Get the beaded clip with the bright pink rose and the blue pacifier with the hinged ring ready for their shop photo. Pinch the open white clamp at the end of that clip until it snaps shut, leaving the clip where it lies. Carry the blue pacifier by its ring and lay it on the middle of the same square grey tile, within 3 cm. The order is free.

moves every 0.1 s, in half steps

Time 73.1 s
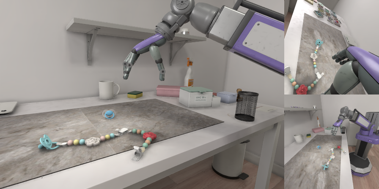C511 R501509379500600500400500506093t515490622i521603619m504605623r487605619l472601598e550469373

R502498501
Rm500499500
Ri498500500m500485501r500493502l500498501
Ri496500500m500461494r500464501l501481507
Ri495500500m501443477r501442485l504457503
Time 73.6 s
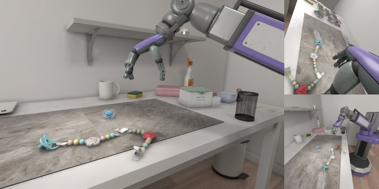C511 R501509379500600500400500506085t515490622i518603619m504576621r487581622l472589604e550469373

Rm502451466r503441464l509441481
Rm502473472r504464463l509454467
Rm501490485r503486474
R500500500m501497494l503494489
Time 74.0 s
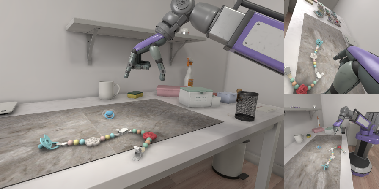C511 R501509379500600500400500506065t515490622i516603619m506537589r491532582l481534574e550469373

Rr500499495l502498495
R500504496500494500500t500504500i500497501r500499497l501499497
R499510487501486498500t500508500i499494502
R497520475501474496500t500510500i499491502
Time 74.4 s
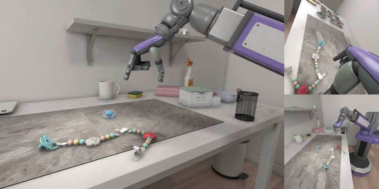C511 R501510377501600501400501500057t515496622i515599620m507536587r491531579l482532571e550470373

R493528463502466494500t500510500i500490502r500500499
R490538453502462494500t500510500i500491502
R489546444502460494500t500511500i500495501
R489552440502460494500t500510500i500495501
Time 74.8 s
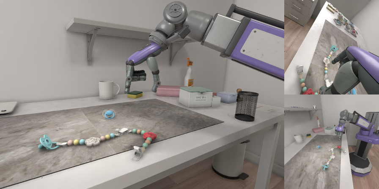C511 R499518368505600503404505474039t515509622i515589622m507536587r491531578l482532571e545475370

R488554442502460494500t500507500i500493501
R490556443502460494500t500506500i500490501
R491558445502460494500t500504500i500495500
R489560449502460494500t500503500i500498500
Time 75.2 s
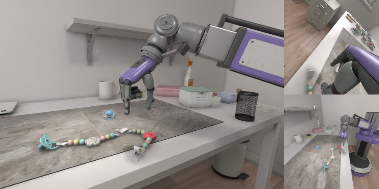C511 R497530357507599507415510449027t515516622i515580623m507536587r491531578l482532571e539483365

R490564453502460494500t500498500i500499500
R493562461502460494500t500499500i500497500
R495558468502460494500i500501500
R497548480500464494500t501510498i501490499m500499498r500499498l501500498
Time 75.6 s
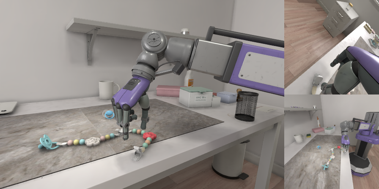C511 R495541350509599511430514430027t515515622i515579623m507536587r491531578l482532571e532492361

R499536491500470496500t500501500i499500500m499500500r500500499l501500500
R501522496501480498500t500507499i500494500l501500500
R501508498500490500500t499497501i499503500l500500501
hold
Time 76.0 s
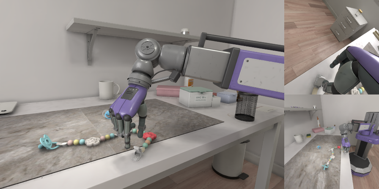C511 R495546348509599513442515420019t515521622i515574623m506536587r492531578l482532570e528496361

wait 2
Ri500501500
hold
R503498503
hold
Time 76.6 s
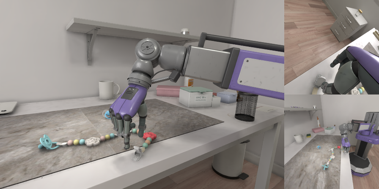C511 R495546348509599512442515420024t515517622i515577623m506536587r492531578l481532570e528496361

hold
hold
R502506501t500503500i500498500
R500516500t500507500i500494500
R500524500t500509500i500491500
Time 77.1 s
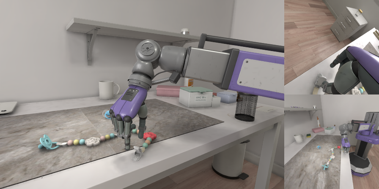C511 R495547349509599512442515420022t515519622i515576623m506536587r492531578l481532570e528498361

R500528500501502498500t500511499i500490499
R502526501t500511500i500490499
R502522501t500511500i501490499
R502514501t501507497i501492499m501499498r500500499l501500499
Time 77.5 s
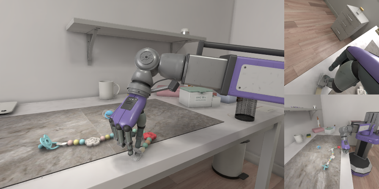C511 R495553348510599513441516421000t515534622i516562622m506536587r492531578l481532570e528502361

R502508501t500499500i499503501m501500500r499500500l501500500
Rt500500501i500503500
R500502500t500501501i500499500
R500502500t501510496i502486496m500500499r500500499l501500499
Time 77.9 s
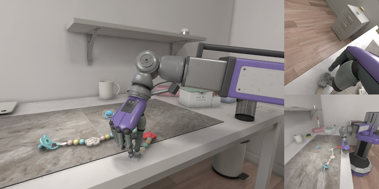C511 R495554348510599513441516421000t515535622i516562622m507536587r491531578l482532570e528503361

R500504500t503520490i504476491m500498496r501499496l501500497
R500506500t501512494i502486495m500498496l502499496
R500510500t501504498i501494498m500498496r500499496l502499496
R500514500t500500501i500499500m500498496r500499496l501500497
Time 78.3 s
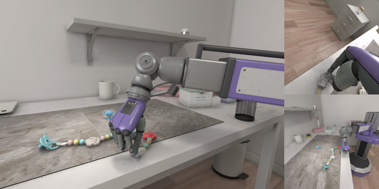C511 R495555348510599513441516421000t516542619i517552620m507535584r492530575l483531566e528504361

R502516501m500499496l500500499
R503512499t500504499i500497499
R502516501t499496503i499505501m500501503r500501504l499501504
Rt500495503m500501503
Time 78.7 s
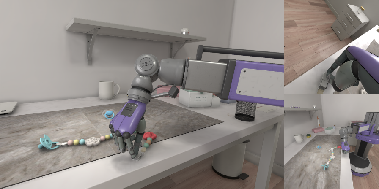C511 R495556348510599513441516421000t515541619i517554620m507535581r492530573l482531565e528505361

R499500502t500494504m500501503l500502504
Rt500493504m500501503r500501502l501501504
Rt500493504l500500502
R502504501m500501503l500500501
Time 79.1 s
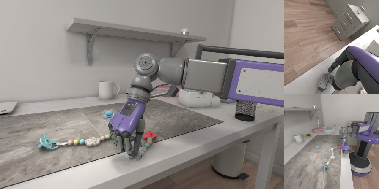C511 R495556348510599513441516421000t515538622i516558621m506536584r492532578l482532570e528504361

Rt499494502l500500501
hold
hold
hold
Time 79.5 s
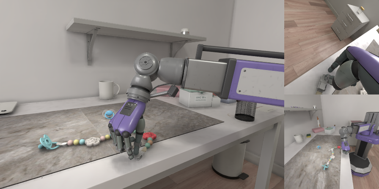C511 R495556348510599513441516421000t515537623i516558621m506536586r492532578l482532570e528504360

hold
Rt499496501
hold
Rt499496500
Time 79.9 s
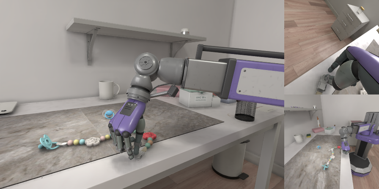C511 R495556348510599513441516421000t515537623i516558621m506536586r492532578l482532571e528504361

hold
hold
Rt499497501
hold
